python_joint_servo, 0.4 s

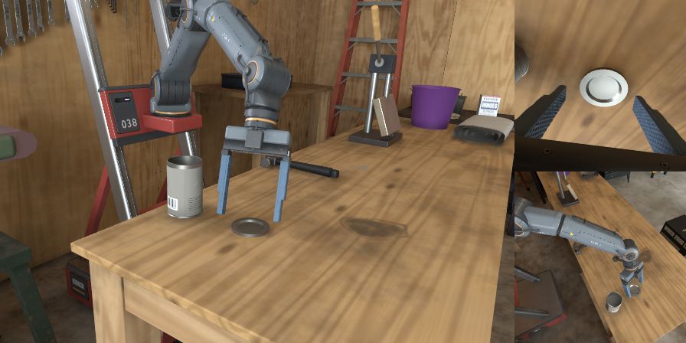R joints 30 49 67 -18 49 50, 765 -469 784, 13 -35 -93, 94 34 0, 103. Torso joints 458. Camera 1164 -1081 1101, -51 81 -30, 84 55 5
arm.servo_j([0.530, 0.854, 1.165, -0.319, 0.849, 0.875])
arm.gripper.move(0.103)
torso.move(0.458)

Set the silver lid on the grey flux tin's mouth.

arm.servo_j([0.531, 0.885, 1.153, -0.325, 0.828, 0.883])
